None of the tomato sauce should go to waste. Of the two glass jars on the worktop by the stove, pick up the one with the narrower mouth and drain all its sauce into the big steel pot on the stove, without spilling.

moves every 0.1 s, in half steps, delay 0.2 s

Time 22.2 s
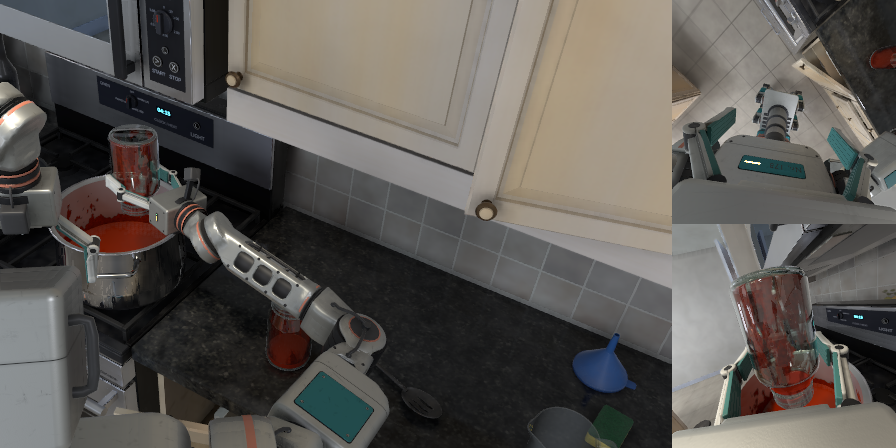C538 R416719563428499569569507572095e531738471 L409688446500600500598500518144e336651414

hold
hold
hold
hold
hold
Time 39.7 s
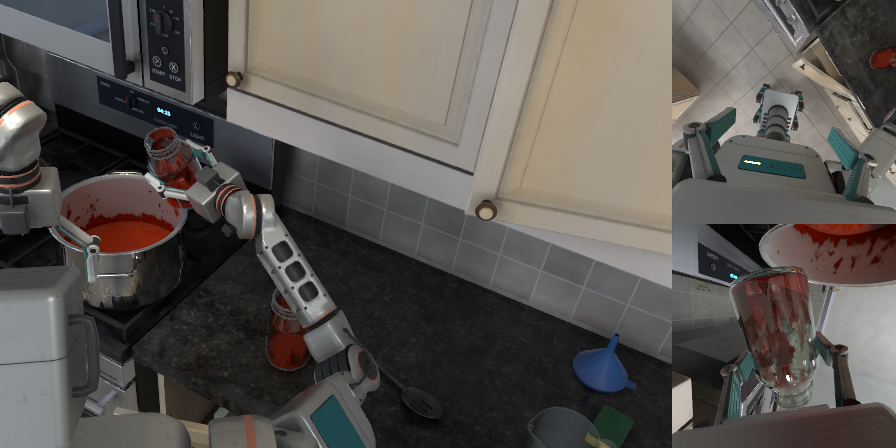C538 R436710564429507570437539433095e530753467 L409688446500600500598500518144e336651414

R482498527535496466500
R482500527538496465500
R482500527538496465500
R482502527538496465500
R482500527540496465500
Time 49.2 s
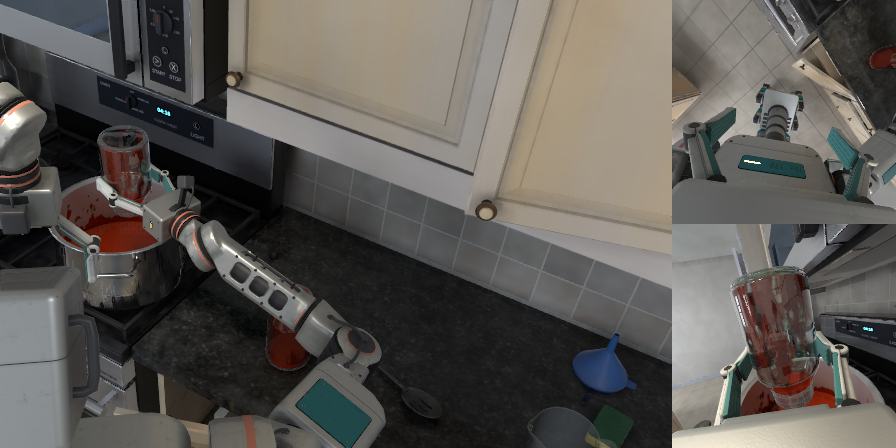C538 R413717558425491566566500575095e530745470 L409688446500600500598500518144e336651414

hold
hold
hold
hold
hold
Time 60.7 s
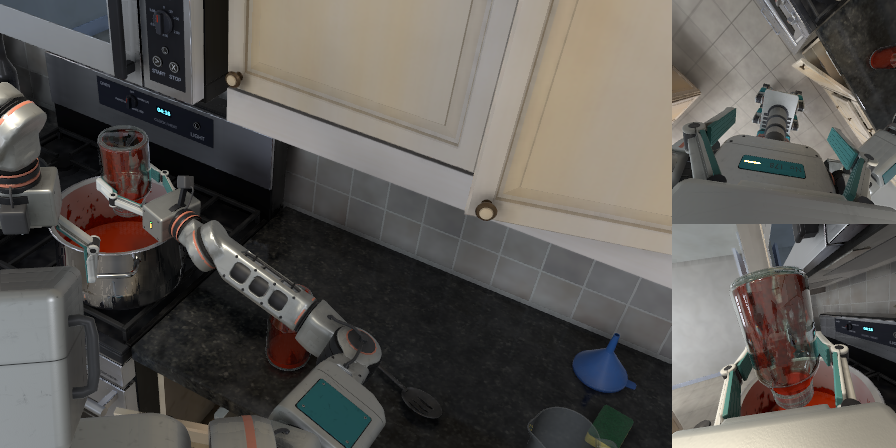C538 R413717558425491566566500575095e530745470 L409688446500600500598500518144e336651414

hold
hold
hold
hold
hold
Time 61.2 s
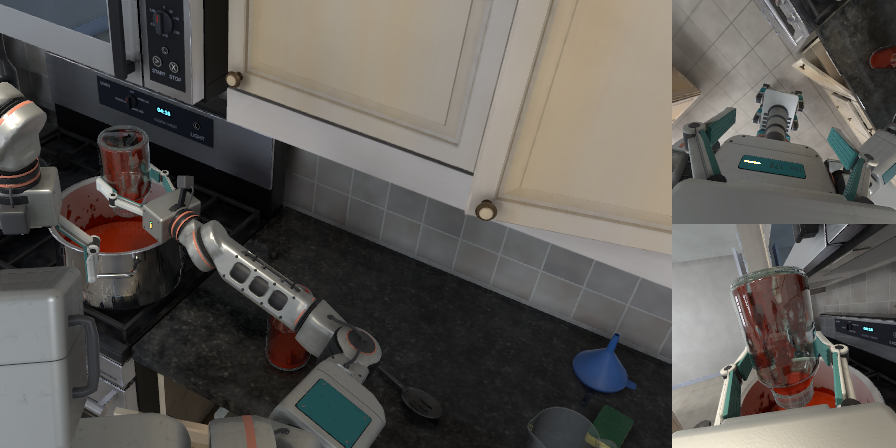C538 R413717558425491566566500575095e530745470 L409688446500600500598500518144e336651414

hold
hold
hold
hold
hold
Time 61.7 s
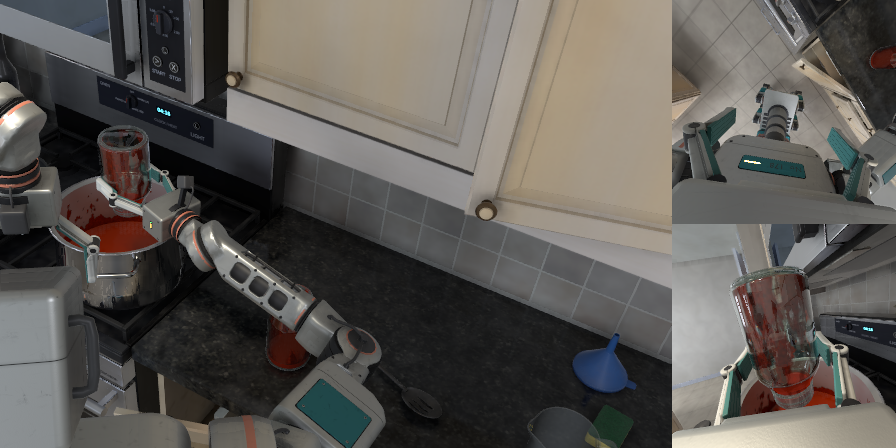C538 R413717558425491566566500575095e530745470 L409688446500600500598500518144e336651414

hold
hold
hold
hold
hold
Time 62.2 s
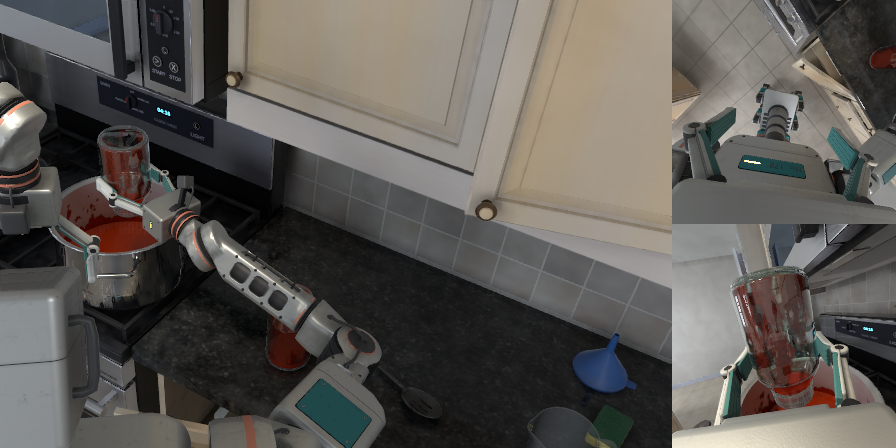C538 R413717558425491566566500575095e530745470 L409688446500600500598500518144e336651414

hold
hold
hold
hold
hold
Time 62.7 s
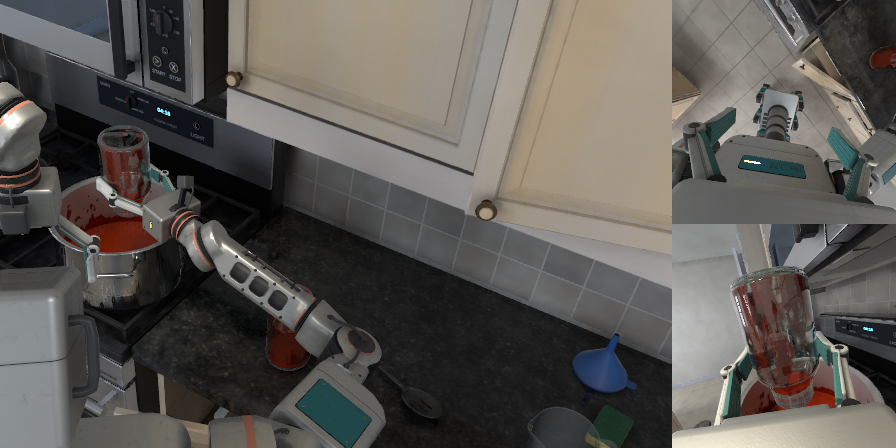C538 R413717558425491566566500575095e530745470 L409688446500600500598500518144e336651414

hold
hold
hold
hold
hold
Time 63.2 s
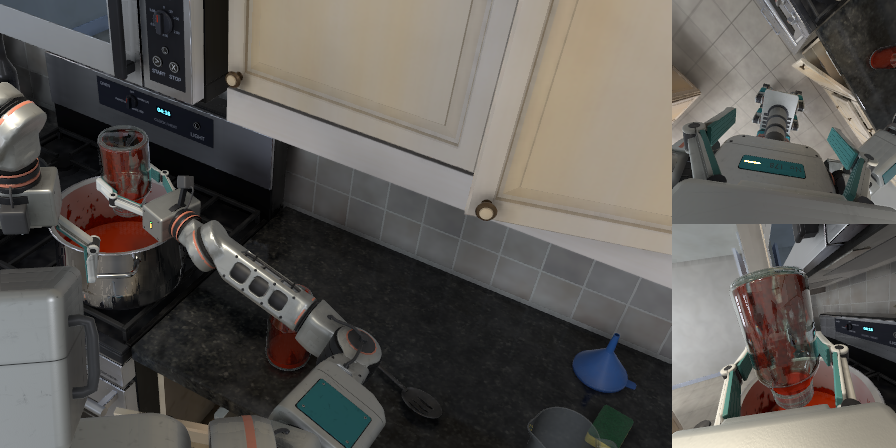C538 R413717558425491566566500575095e530745470 L409688446500600500598500518144e336651414

hold
hold
hold
hold
hold
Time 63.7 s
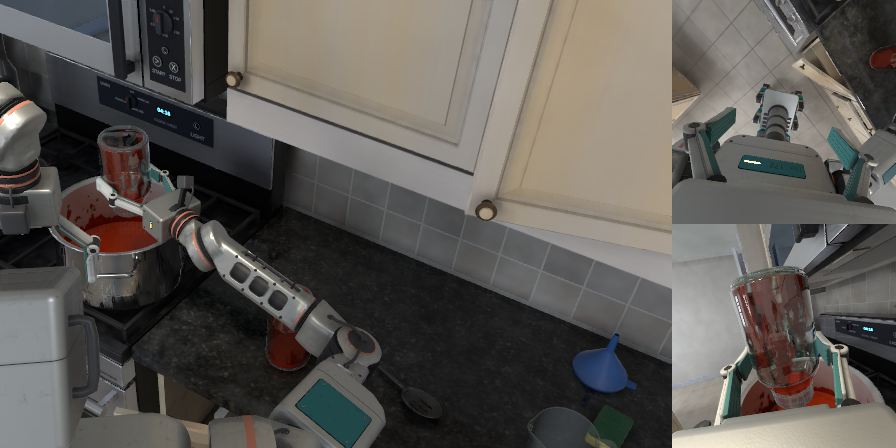C538 R413717558425491566566500575095e530745470 L409688446500600500598500518144e336651414

hold
hold
hold
R500406500e493450513
R500314500e487388524
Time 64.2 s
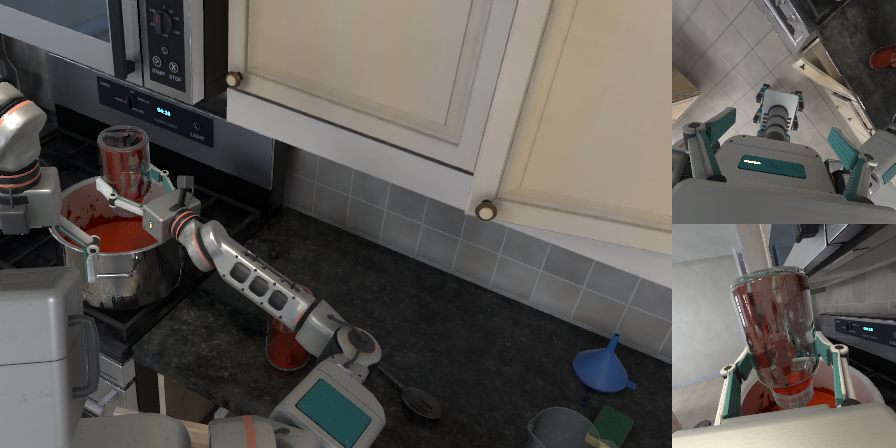C538 R413717558425491566566500575095e530745470 L409688446500600500598500518144e336651414

R500294498e483378525
Re491410514
R499506496
R502644502
R502714502
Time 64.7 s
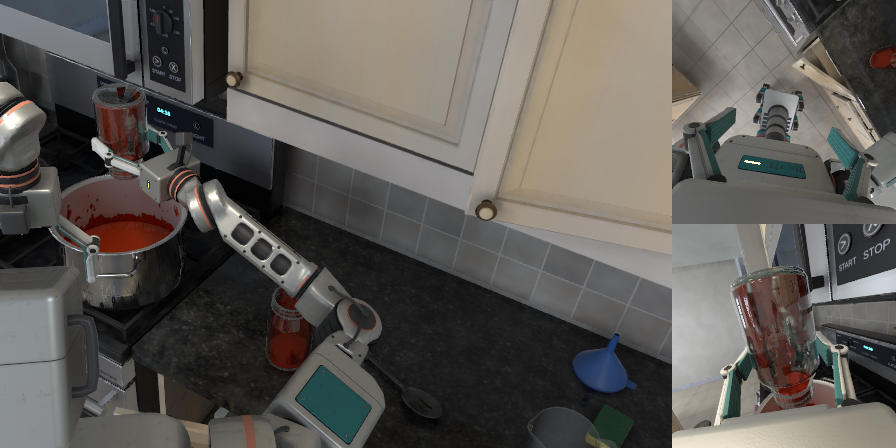C538 R413691558425492566566500575095e528729473 L408688446500600500598500518144e336651414

R500600500e497590483
R499424496e490464510
R499306494e486378528
R499332494
R501446496
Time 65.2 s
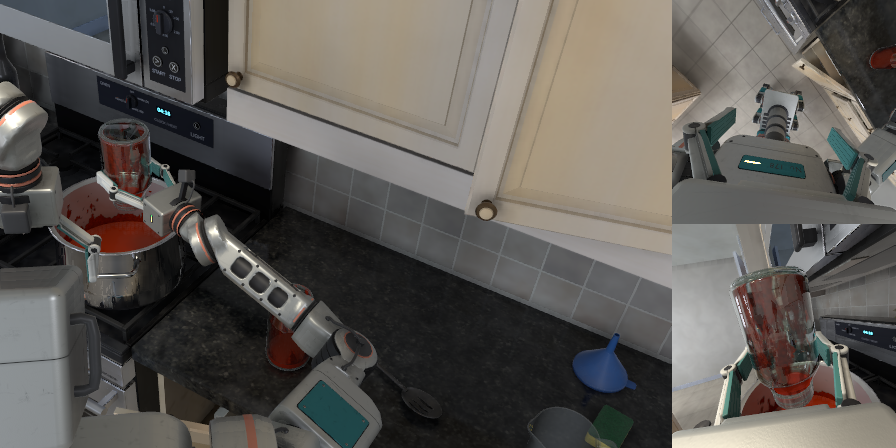C538 R413710559425490566566501575095e528745471 L409688447500600500598500518144e336651414

R502598502
R501712504
R500648500
R501482496
R499324494
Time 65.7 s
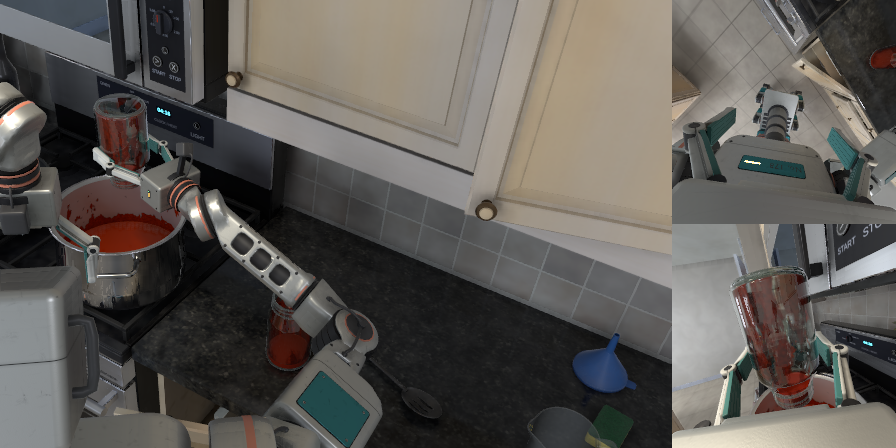C538 R413704558425492566566500575095e528741472 L409688446500600500598500518144e336651414

R497316493
R501398494
R502556500e502544492
R503686505e504646470
R502720502
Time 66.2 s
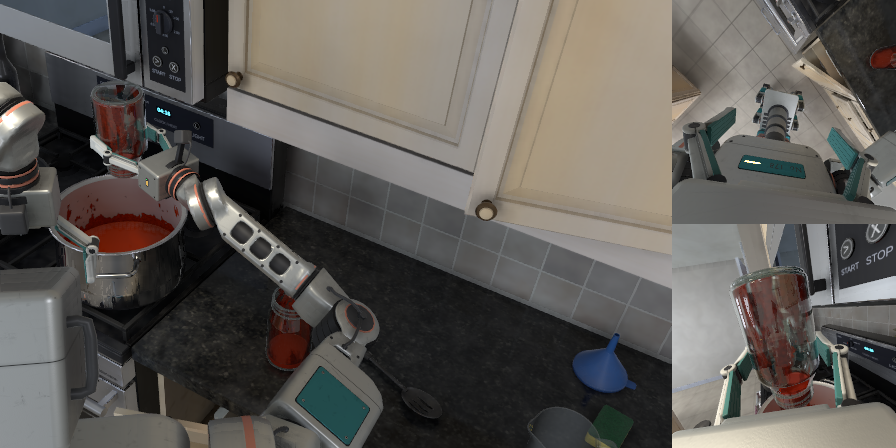C538 R413691557425492566566500575095e527730474 L408688446500600500598500518144e336651414

R500638498
R499540496
R497488493
hold
hold
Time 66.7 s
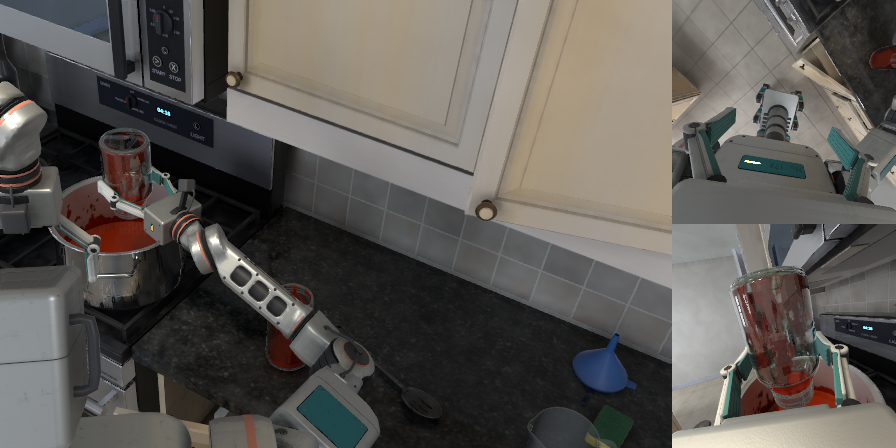C538 R413718558425490566566500575095e528752469 L409688447500600500598500518144e336651414

hold
hold
hold
hold
hold
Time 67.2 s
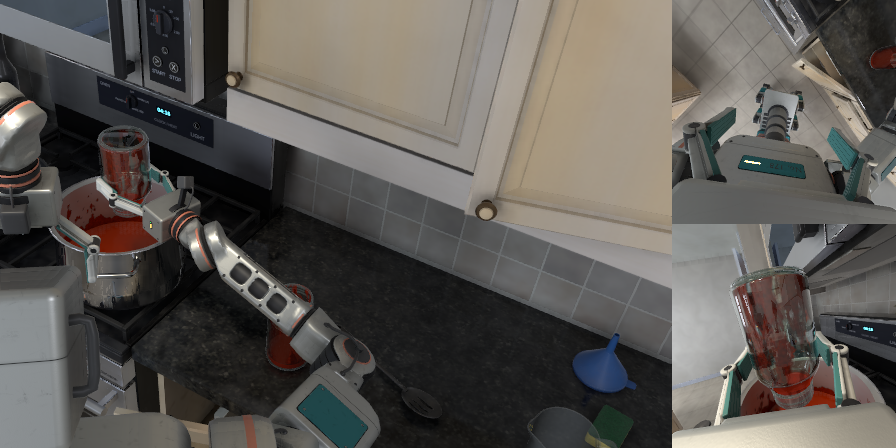C538 R413717558425491566566500575095e528750469 L409688446500600500598500518144e336651414

R500496500
R500496498
hold
hold
hold
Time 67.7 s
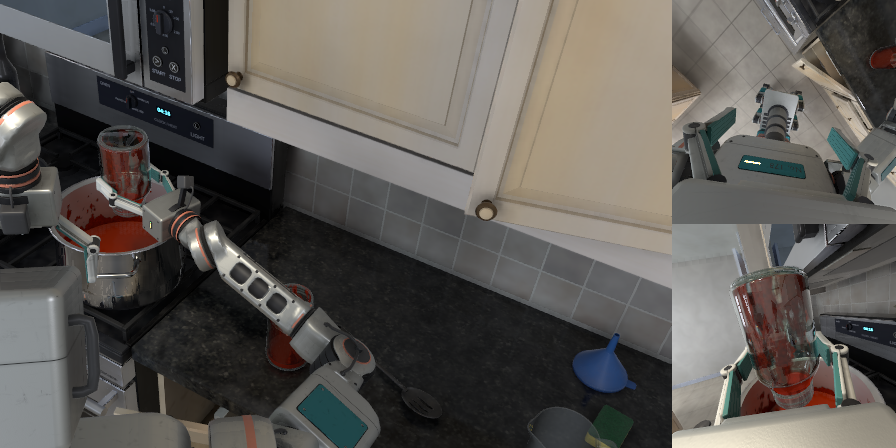C538 R413716558425491566566500575095e528750469 L409688446500600500598500518144e336651414

Re504492501
Re510480502
Re516468503
Re518460504
R500498500e518458504
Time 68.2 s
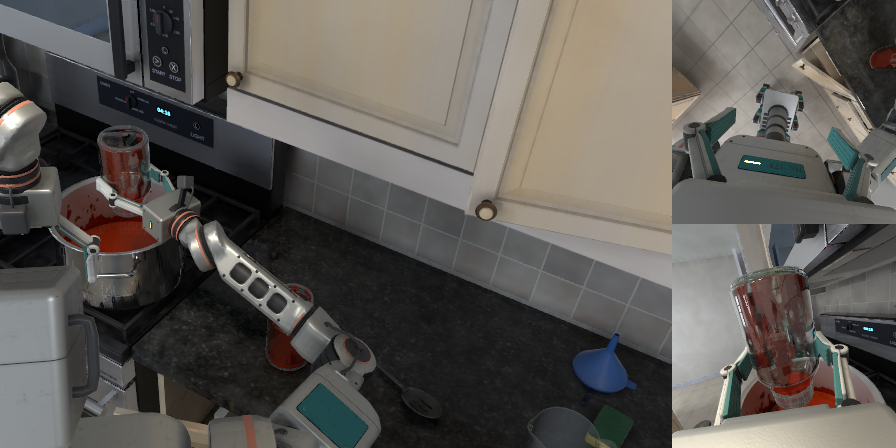C538 R413716558425491566566500575095e528749470 L409688446500600500598500518144e336651414

Re514464503
hold
hold
hold
hold
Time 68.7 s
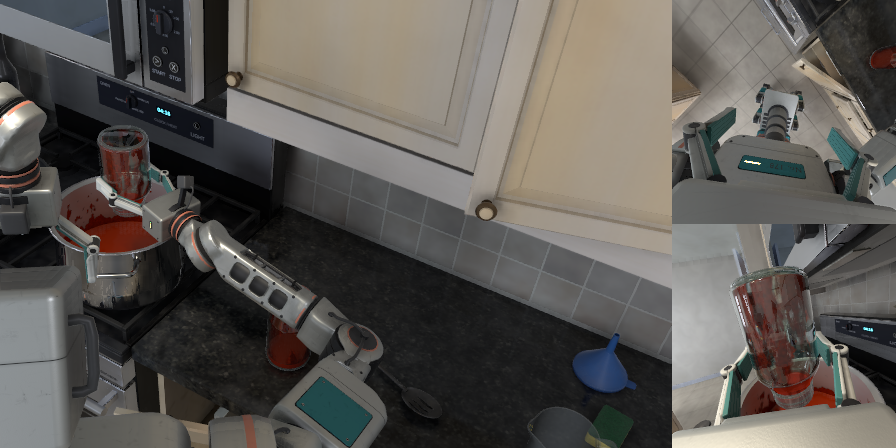C538 R413717558425491566566500575095e531743470 L409688446500600500598500518144e336651414

hold
R502498502497500504500
R503498505493500507500
R505500513485498513500e492514500
R508502520476498520500e487518502
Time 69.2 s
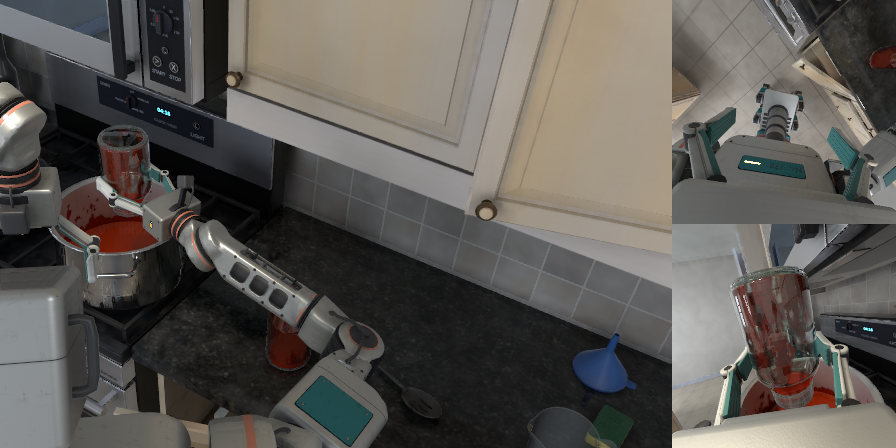C538 R413716558425491566566500575095e531742470 L409688446500600500598500518144e336651415

R511504529468498526500e485520501
R515502536463498529500e487514502
R517504538461498531500e489502504
R517502538459500530500
R517500538459500530500
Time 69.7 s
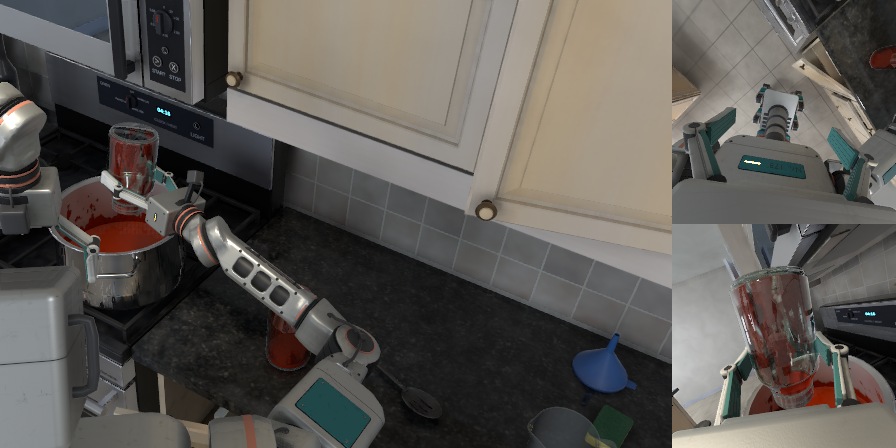C538 R415717562426492566564521574095e529745470 L409688446500600500598500518144e336651414

R517498538459500530500
R519498537459500530500
R519496537459502530500
R518494532459502530500
R516492530459502530500
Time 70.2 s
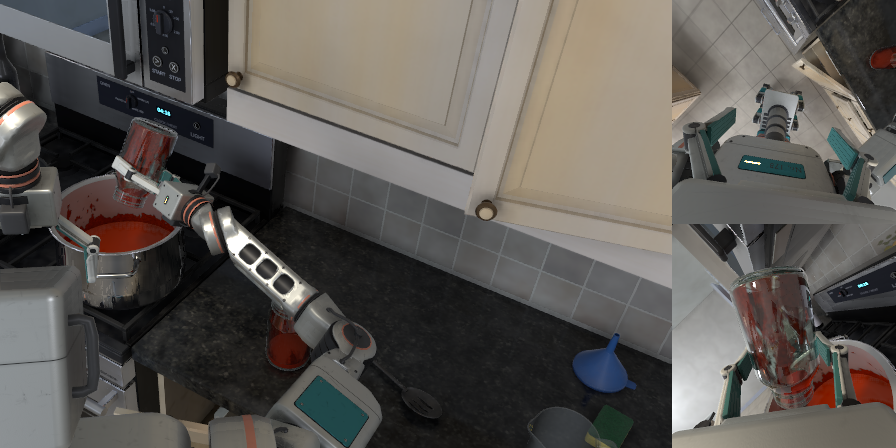C538 R418718570426496568555554563095e527743472 L409688446500600500598500518144e336651414

R515490527459502530500
R515490526461502533500
R514488521461502533500
R513488517463502533500
R512488513465500532500
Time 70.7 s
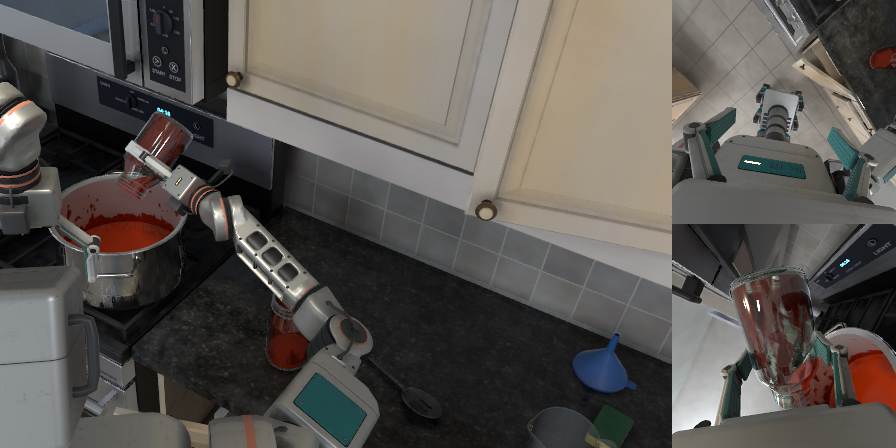C538 R421717576428500569542580543095e525741473 L409688446500600500598500518144e336651414

R509488508467500530500
R507490506475500523500
R504492503482500517500
hold
R502496498495500505500
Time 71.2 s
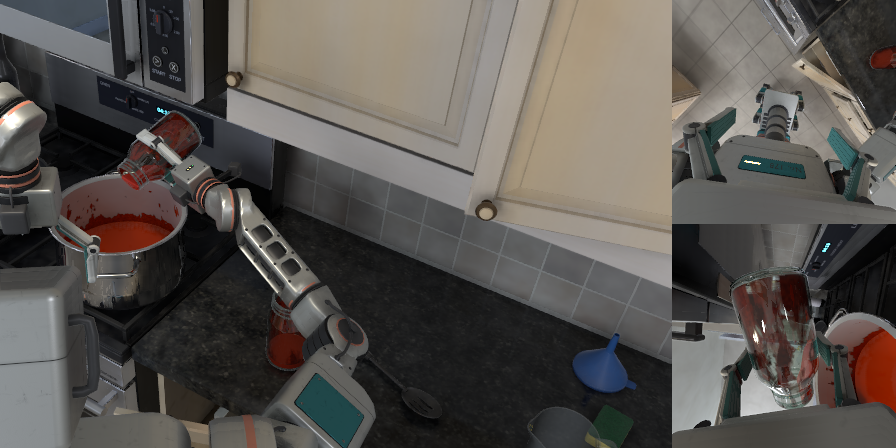C538 R423715579428502569523595522095e523741473 L409688446500600500598500518144e336651414

hold
R500498498
hold
hold
hold
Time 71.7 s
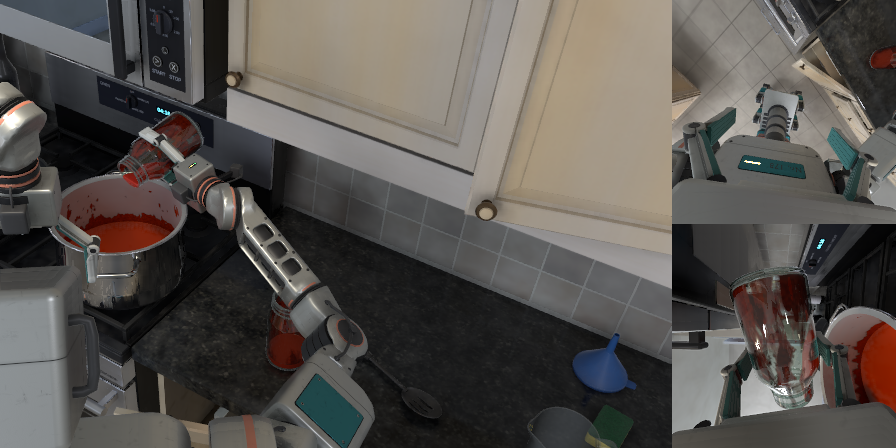C538 R424715579428502569519597517095e523742473 L409688446500600500598500518144e336651414

hold
hold
hold
hold
hold
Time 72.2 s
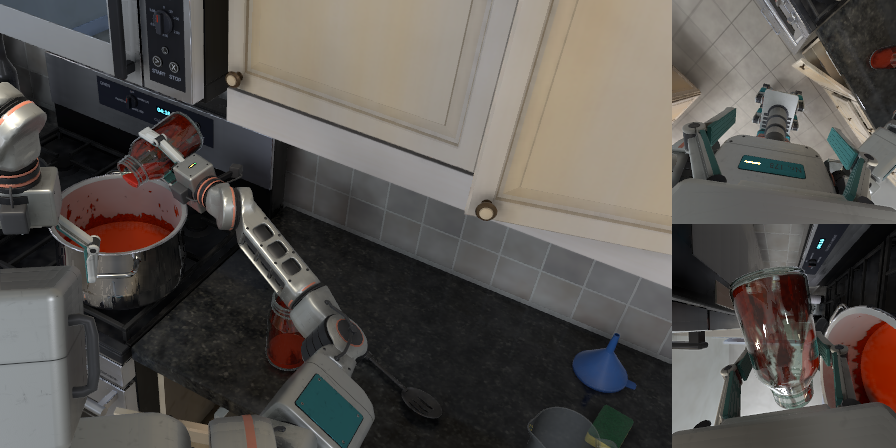C538 R424715579428502569519597517095e523742473 L409688446500600500598500518144e336651414

hold
hold
hold
hold
hold
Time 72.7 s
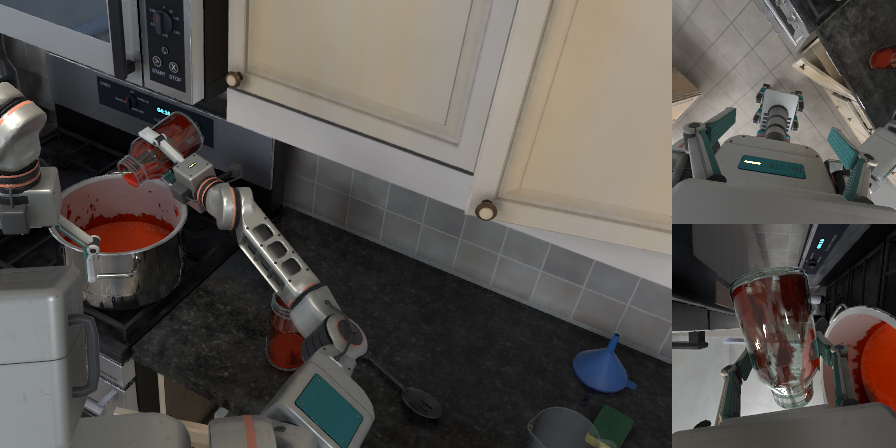C538 R424715579428502569519597517095e523742473 L409688446500600500598500518144e336651414

hold
hold
hold
hold
hold
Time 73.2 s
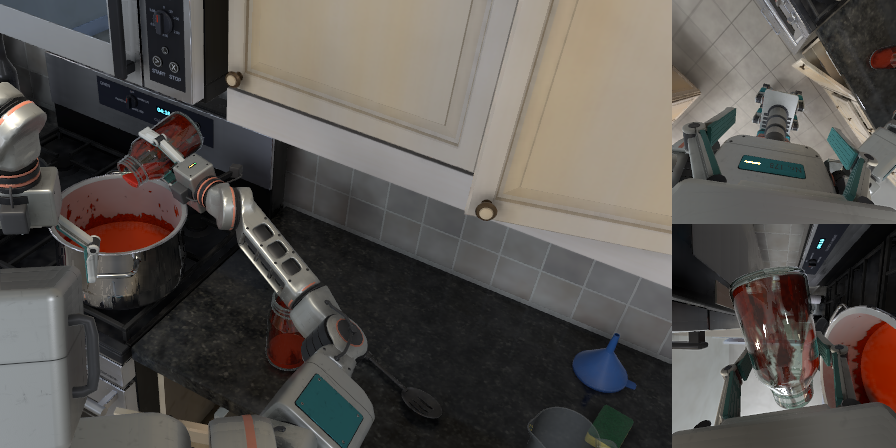C538 R424715579428502569519597517095e523742473 L409688446500600500598500518144e336651414

hold
hold
hold
hold
hold
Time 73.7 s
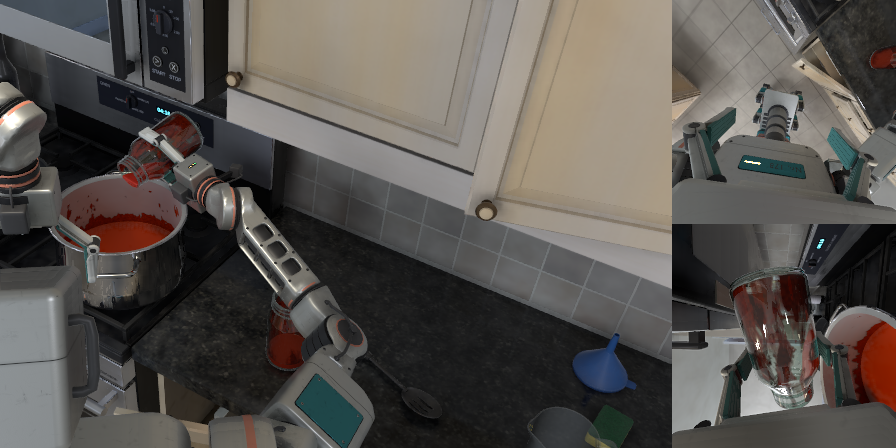C538 R424715579428502569519597517095e523742473 L409688446500600500598500518144e336651414

hold
hold
hold
hold
hold
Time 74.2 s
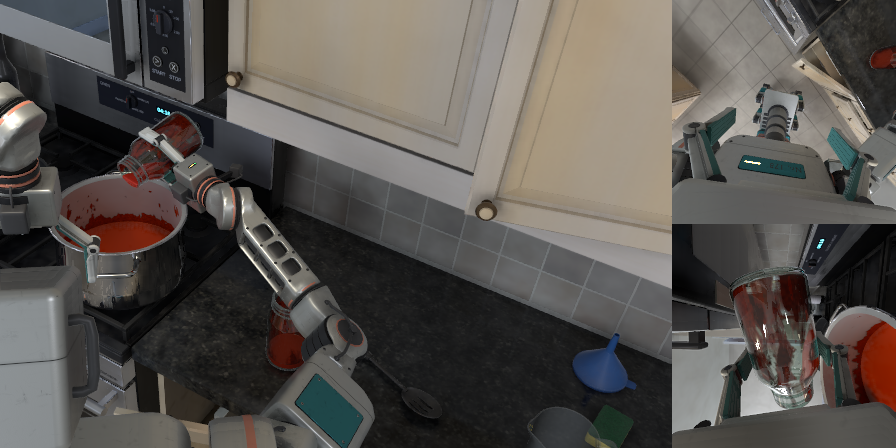C538 R424715579428502569519597517095e523742473 L409688446500600500598500518144e336651414

hold
hold
hold
hold
hold
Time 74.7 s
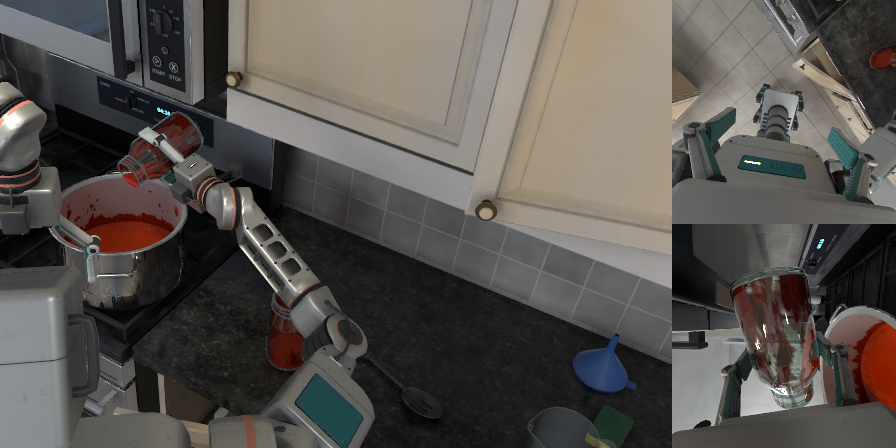C538 R424715579428502569519597517095e523742473 L409688446500600500598500518144e336651414

hold
hold
hold
hold
hold
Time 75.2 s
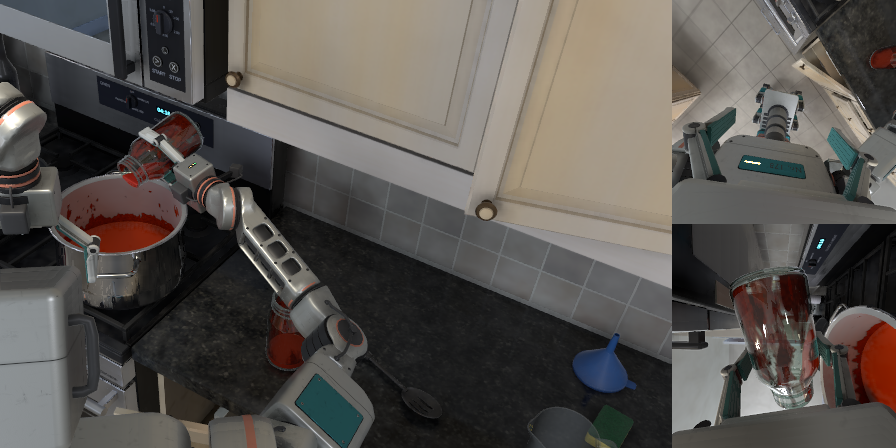C538 R424715579428502569519597517095e523742473 L409688446500600500598500518144e336651414

hold
hold
hold
hold
hold
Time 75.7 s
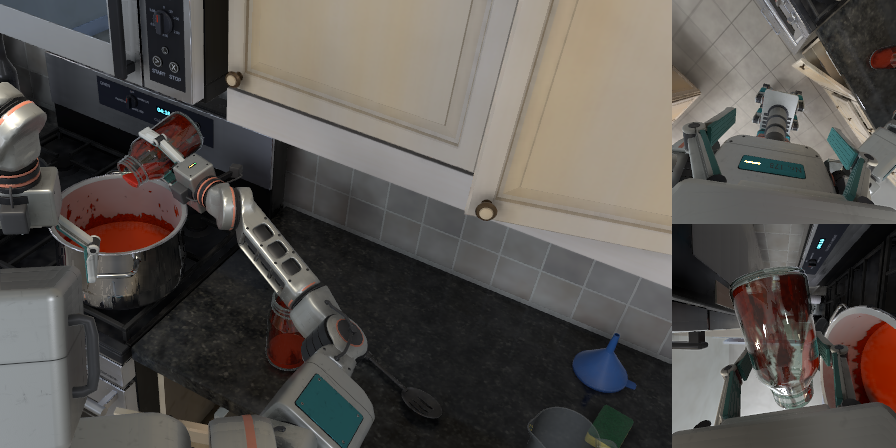C538 R424715579428502569519597517095e523742473 L409688446500600500598500518144e336651414

hold
hold
hold
hold
hold
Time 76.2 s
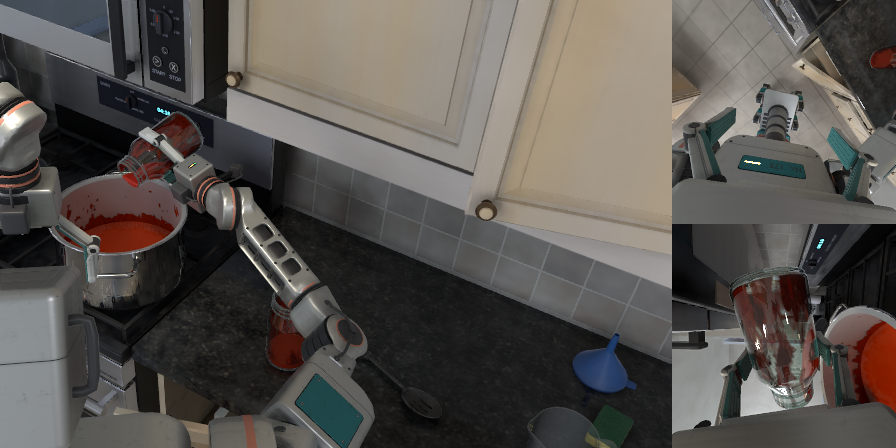C538 R424715579428502569519597517095e523742473 L409688446500600500598500518144e336651414

hold
hold
hold
hold
hold
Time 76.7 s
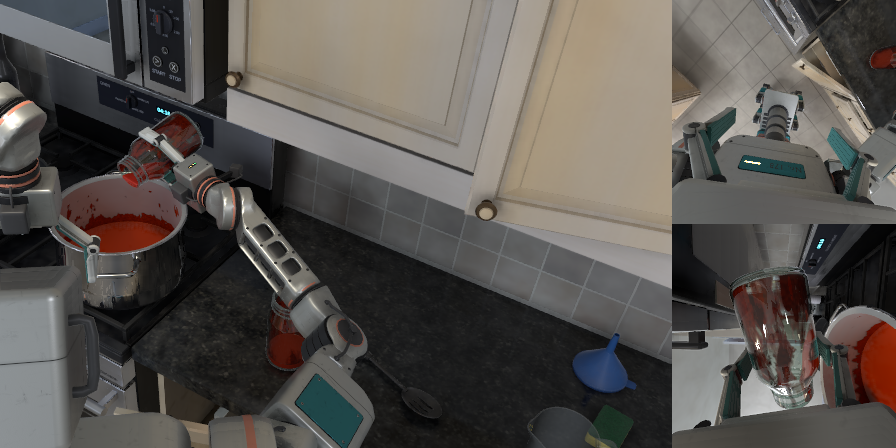C538 R424715579428502569519597517095e523742473 L409688446500600500598500518144e336651414

hold
hold
hold
hold
hold
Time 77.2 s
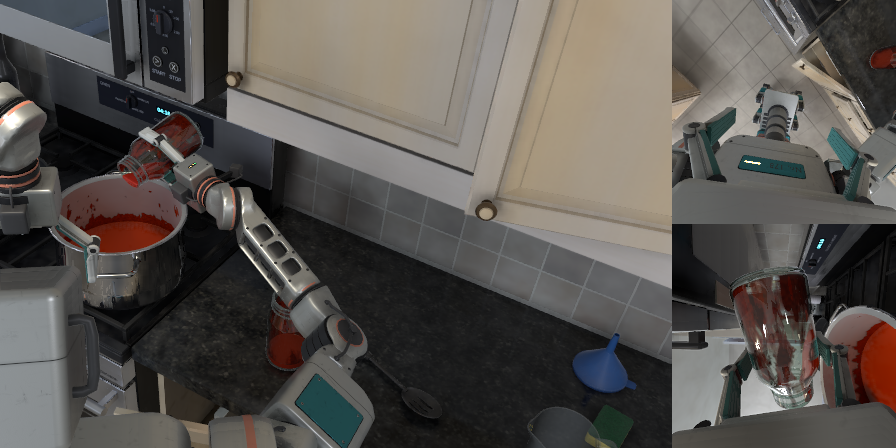C538 R424715579428502569519597517095e523742473 L409688446500600500598500518144e336651414

hold
hold
hold
hold
hold
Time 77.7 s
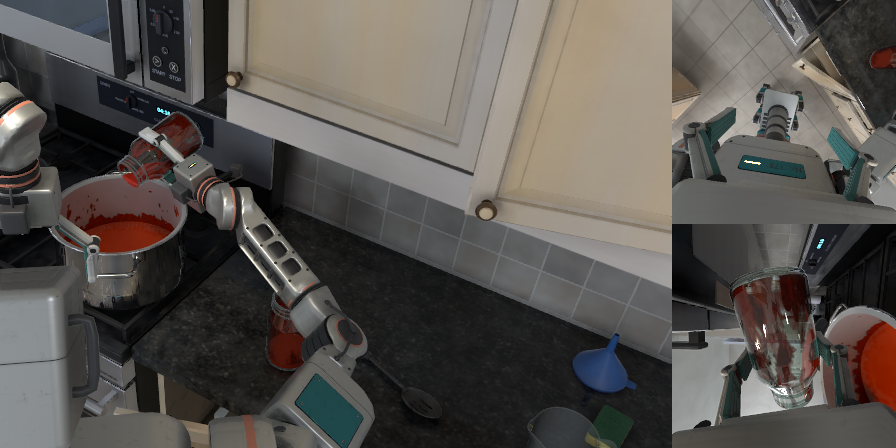C538 R424715579428502569519597517095e523742473 L409688446500600500598500518144e336651414

hold
hold
hold
R502496500497500504500
R502496500492500509500
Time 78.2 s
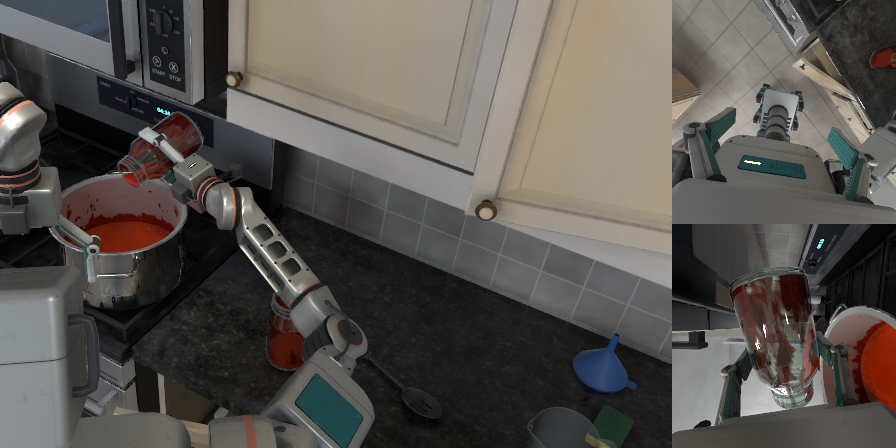C538 R424715579428502569519597517095e523742473 L409688446500600500598500518144e336651414

R506492499482502517500
R509490498472502525500
R511488496463502533500
R511488494460502537500
R514488491457502540500
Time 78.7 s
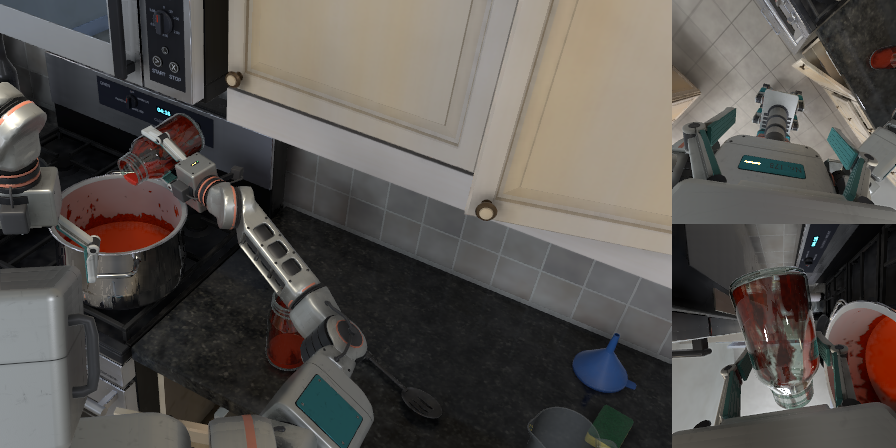C538 R424714579428503569512599509095e523742473 L409688446500600500598500518144e336651414

R515488487457502540500
R516488483455502540500
R516488481455502540500
R517488477455504540500
R517490475455504540500
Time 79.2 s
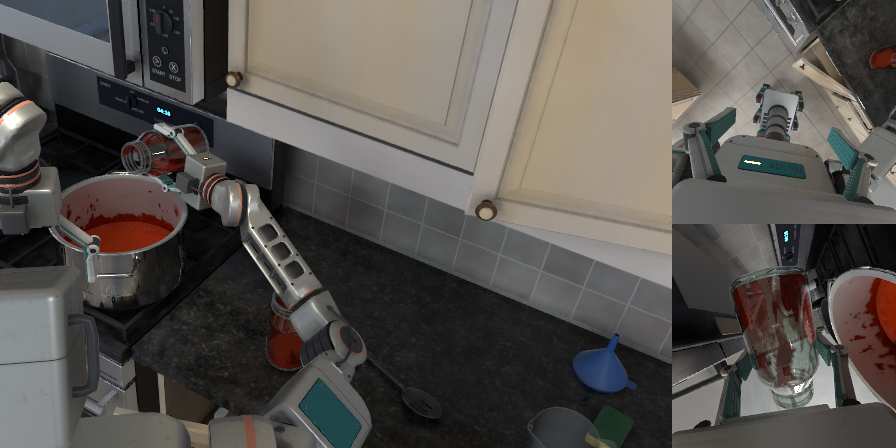C538 R427712577428504569485597479095e523745473 L409688446500600500598500518144e336651414

R518492471457504542500
R519492469457504542500
R519494467455506542500
R521494466455506540500
R522496464455506540500
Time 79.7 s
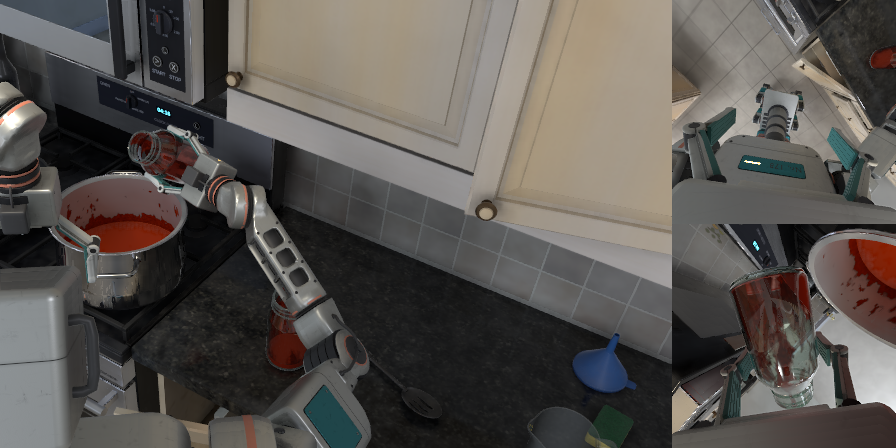C538 R431711572428506569459578452095e525749471 L409688446500600500598500518144e336651414

R524496462457506540500
R524498464459506541500
R523496468462506537500
R517498475469504531500
R514496482479502522500
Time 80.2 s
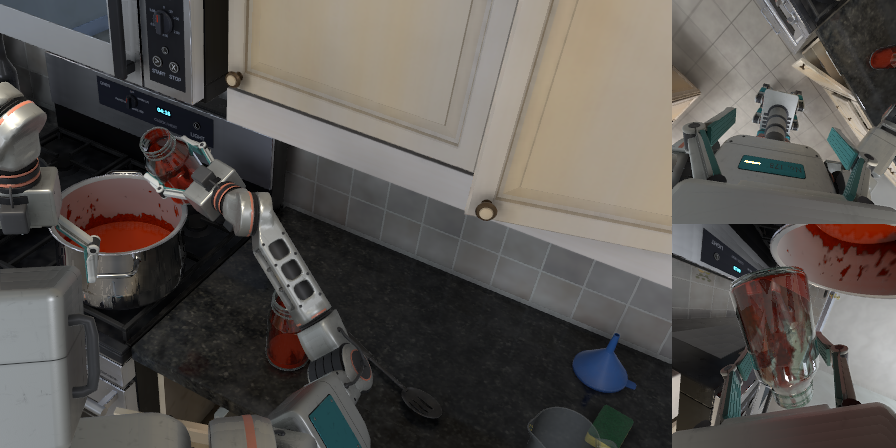C538 R435710565429507570440545434095e527755468 L409688446500600500598500518144e336651415

R509498487487502512500
hold
R501498496498500502500
hold
hold
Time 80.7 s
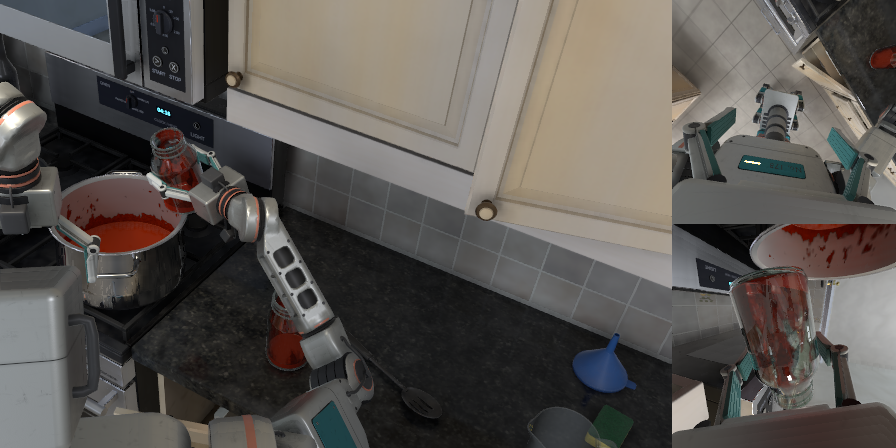C538 R438710562430508571433526430095e528758466 L409688446500600500598500518144e336651414

hold
R465430440
R438374392
R437368387
R464426434
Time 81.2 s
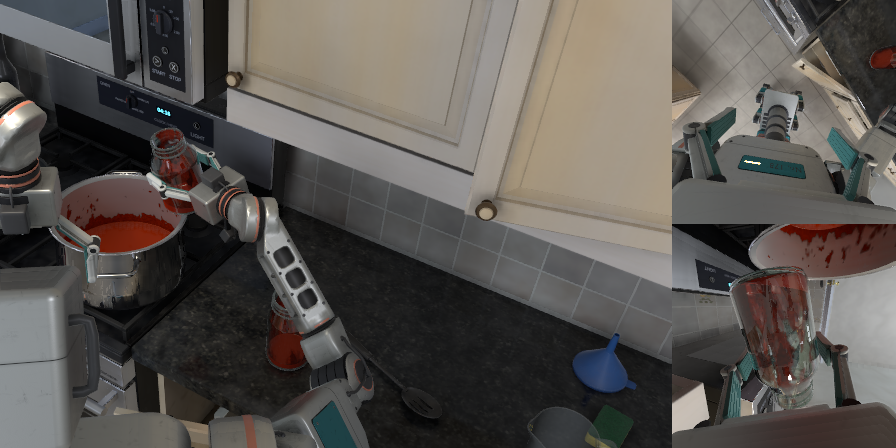C538 R437709560429508570433525430095e528757467 L409688446500600500598500518144e336651414

R517534528
R559616604e512566472
R562622608
R537568559
R484460466
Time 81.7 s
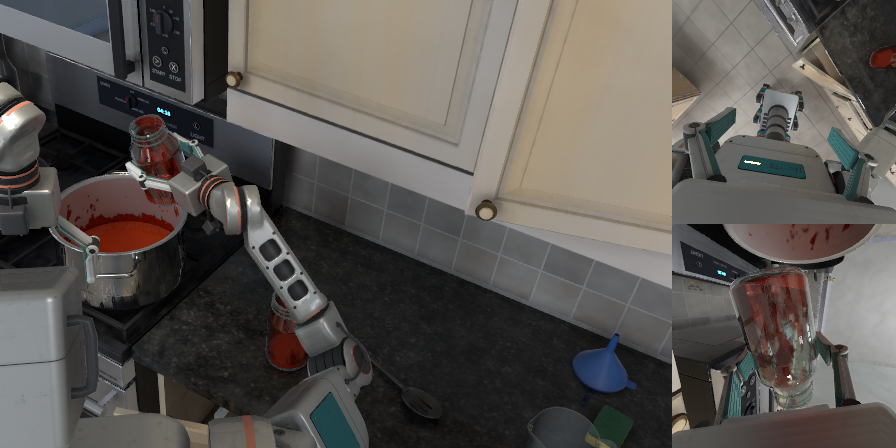C538 R433700553429508570433525430095e527753469 L409688446500600500598500518144e336651415

R445382399
R441378396
R467432440
R518534530
R557614599
